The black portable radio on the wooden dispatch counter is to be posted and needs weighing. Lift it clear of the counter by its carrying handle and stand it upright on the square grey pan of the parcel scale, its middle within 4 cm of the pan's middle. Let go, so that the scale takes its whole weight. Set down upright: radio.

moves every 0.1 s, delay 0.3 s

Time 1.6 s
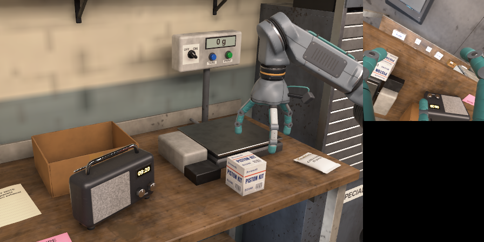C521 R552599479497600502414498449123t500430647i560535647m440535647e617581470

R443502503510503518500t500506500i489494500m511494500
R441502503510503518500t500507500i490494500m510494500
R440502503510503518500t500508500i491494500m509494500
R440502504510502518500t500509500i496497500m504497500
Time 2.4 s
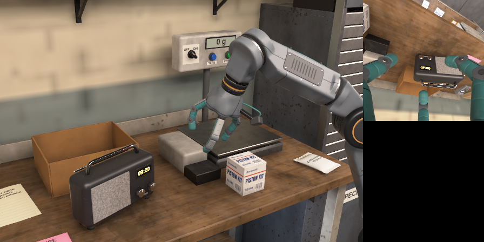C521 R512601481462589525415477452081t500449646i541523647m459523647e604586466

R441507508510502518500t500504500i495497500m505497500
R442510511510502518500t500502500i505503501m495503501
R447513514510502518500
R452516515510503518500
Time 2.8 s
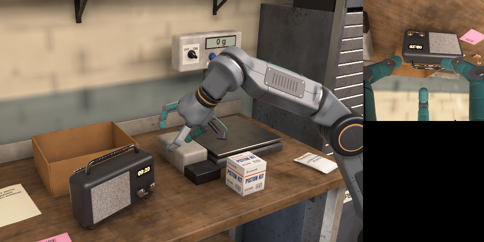C521 R490603483446576536420466451060t500456646i531518645m469518645e595590464

R461516515509502516500i502501500m498501500
R469515514507501512500
R478512512504500507500
R485509510502500504500
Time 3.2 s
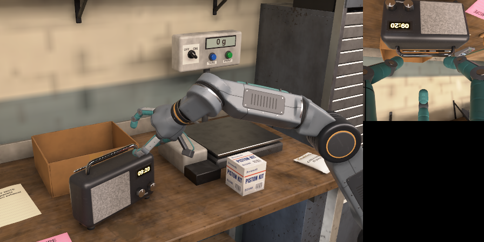C521 R472608488434559546426456450074t500455646i539522647m461522647e589593464

R492505507
R497503505
hold
R501499501
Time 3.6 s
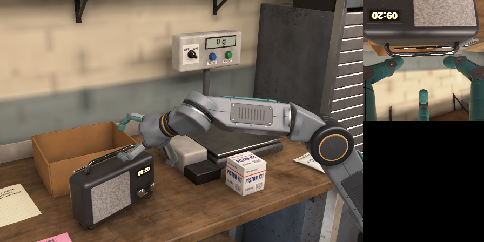C521 R465612491430553548429453448074t500455646i539522647m461522647e586595465

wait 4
R502498501
hold
hold
hold
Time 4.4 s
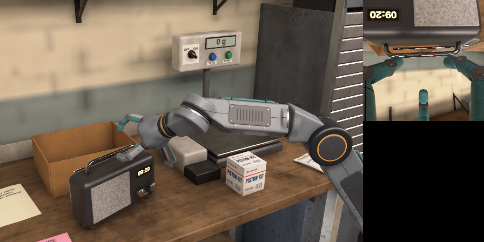C521 R465612492430553548429453448074t500455646i539522647m461522647e586595465

R500500501t500501500i499499500m501499500
R495505504t500505500i496497500m504498500
R490512507
R484519511t500505500i496498500m504498500
R481523513t500505500i495498500m504497500
R481523514t500505500i495498500m504497500
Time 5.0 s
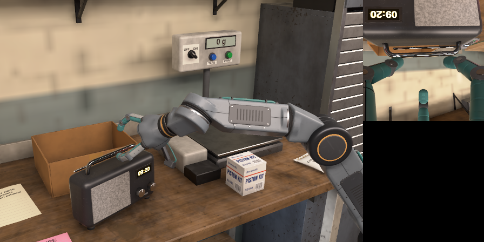C521 R464613493430553548429453448069t500458646i537521647m463521647e585596465

R482520514t500505500i496498500m504497500
R486514511500500500500t500505500i496497500m505498500
R489510508t500504500i496497500m505498500
R493505506t500505500i496497500m505498500
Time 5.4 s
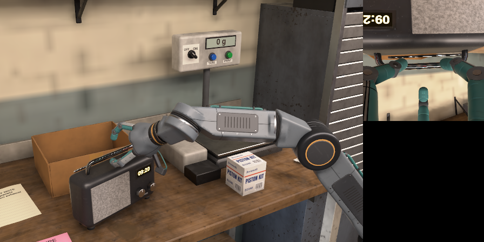C521 R457621497430553548429453448057t500464646i532519647m467518647e578601467

R496503504t500504500i496498500m504497500
R497503503t500503501i496498500m504497500
R498502502t500503501i496498500m504497500
R498502502t500503501i496498500m504498500
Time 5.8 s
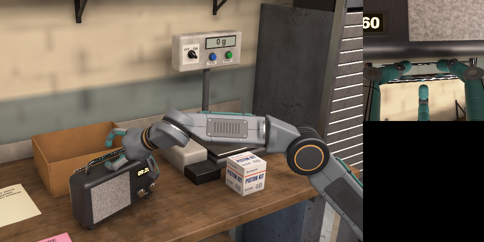C521 R453624500430553548429453448045t500471646i527515647m473516647e575604468

R499502502t500504501i496498500m505498500
Rt500504500i496498500m505498500
Rt500504500i496497500m504497500
Rt500504500i496497500m504497500
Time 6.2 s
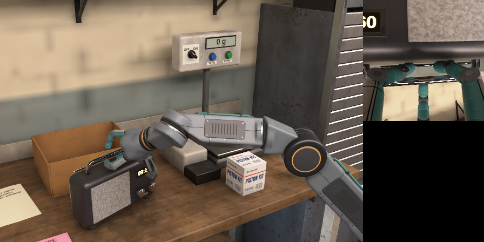C521 R452625500430553548429453448034t500477646i523513647m478513647e574605468

Rt500504501i496497500m504497500
Rt500504501i495498500m505497500
Rt500505500i495498500m505497500
Rt500506500i495498500m505497500
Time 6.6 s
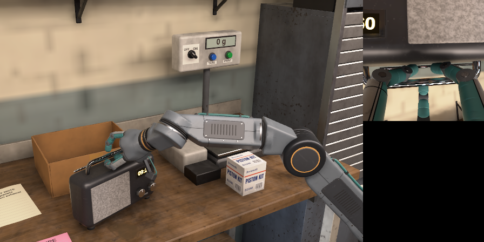C521 R452626500430553548429453448023t500483646i518510647m483510647e574605468

Rt500506500i495497500m505497500
Rt500505500i495497500m505497500
Rt500506500i495497500m505497500
R501496500i495497500m505497500
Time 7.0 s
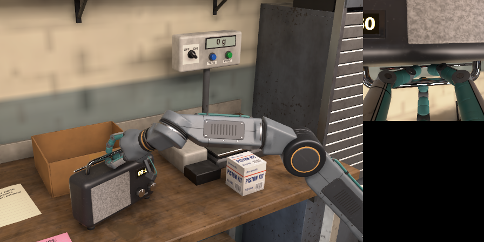C521 R452626500430553548429453448010t500489647i513508647m488507647e574605468

R501492500i495497499m505497499
R501486501t500506497i495497497m506497497
R502480502t500515492i485492490m516491489
R505474504t500524485i476487481m525486480
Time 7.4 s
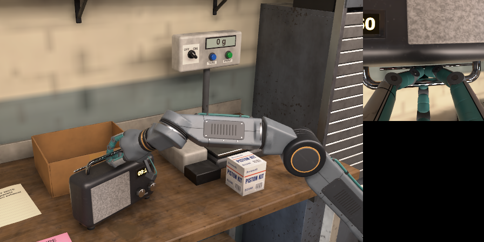C521 R452625500430553548429453448001t500493648i508505648m492504648e574605468

R507471505t500527482i472486477m528484475
R509470506t500525482i473486477m527484476
R510473507t500525483
R510478507i473486478
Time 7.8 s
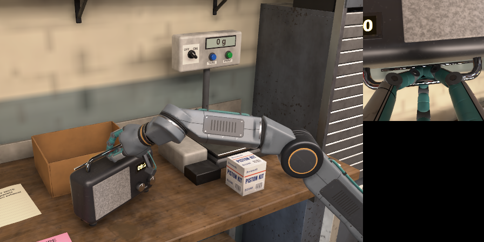C521 R452620501430553548429453448000t500493648i507502646m495503646e573606469

R509484507
hold
hold
hold
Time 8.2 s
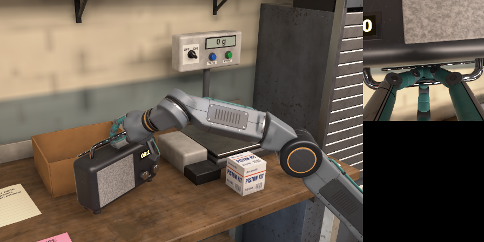C521 R455612504430553548429453448000t500494647i506502645m496503646e573605470

hold
hold
hold
R504496499
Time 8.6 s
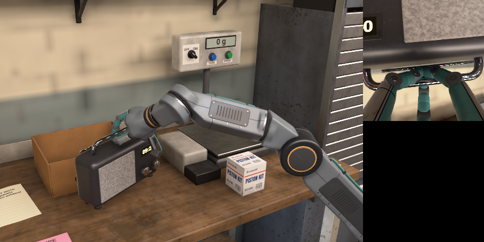C521 R455611505430553548429453448000t500494647i506502645m496503646e573605471

hold
hold
hold
R506492503
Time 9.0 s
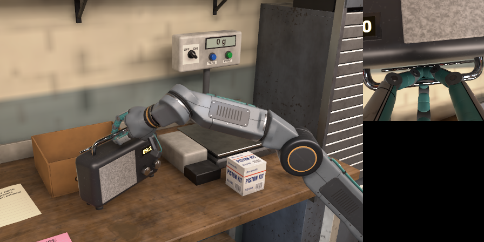C521 R456611505430553548429453448000t500494647i506502645m496503646e574605470

R509487507
R514479513
R518475518
R524470524
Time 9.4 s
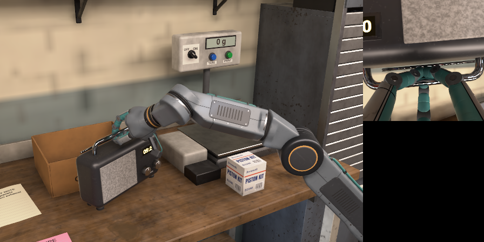C521 R456610505430553548429453448000t500494647i506502645m496503646e574604471

R530466530500502500500
R535465536500503500500
R538469540500504500500
R541474544500505500500
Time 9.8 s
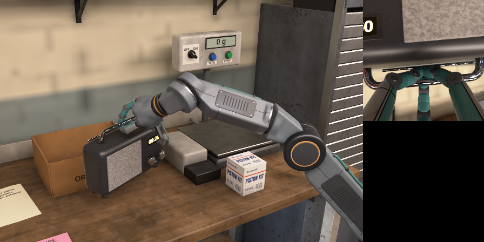C521 R462602512430553548429453448000t500494647i506502645m496503646e578601475

R543480545500506500500
R544486546500506500500
R544491546500506500500
R545495547500506500500
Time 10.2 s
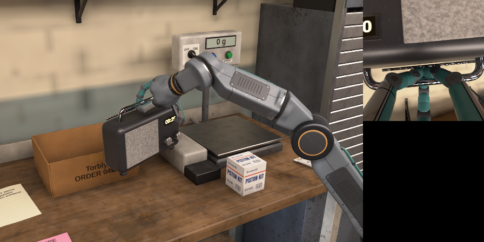C521 R475593527432553551426452452000t500494647i506502645m496503646e586596480

R545496547499506500500
R545497547499506500500
R544496547500506500500
R544497547500506501500
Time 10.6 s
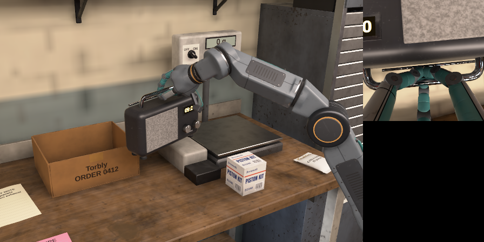C521 R489591544436552556423452457000t500494647i506502645m496503646e598590484

R545497547500506501500
R545496547499507500500
R544496547499507500500
R544496547500506500500
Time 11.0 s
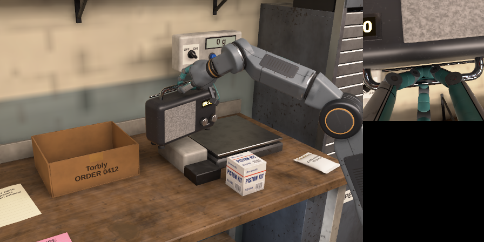C521 R504591561439552560421451463000t500494647i506502645m496503646e607587487

R544496547500506500500
R545496547500506500500
R544497547500506501500
R544497547500506501500
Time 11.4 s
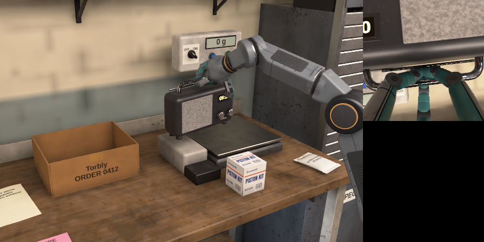C521 R519591579444552564419450469000t500494647i506502645m496503646e612586492

R544498546500506500500
R541505544500505500500
R538514540500504500500
R530524531
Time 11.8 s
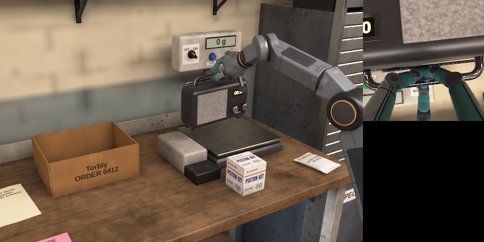C521 R534591596448552567417449475000t500494647i506502645m496503646e615588499

R522529521
R513530511
R507526504
R504519501
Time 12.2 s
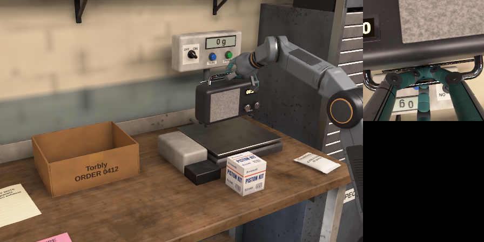C521 R546597610451552569416449479000t500494647i506502645m496503646e618588503

R503512499t500525483
R503508499
R502506498
R501506498
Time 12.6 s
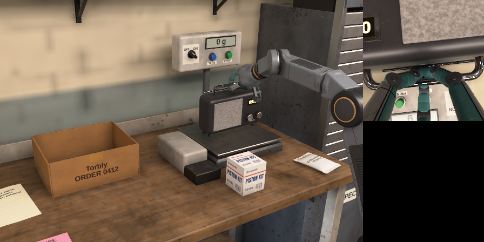C521 R549607613451552570416449479000t500494647i506502645m496503646e620588502

R501505498
R500505498
R501504498
hold
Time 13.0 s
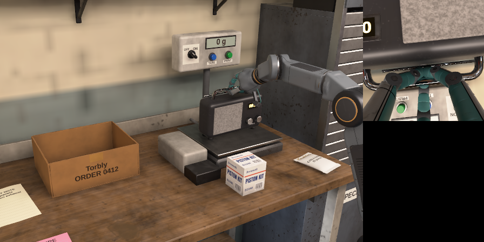C521 R549610613451552570416449479000t500494647i506502645m496503646e620587502

hold
R500503500
hold
hold
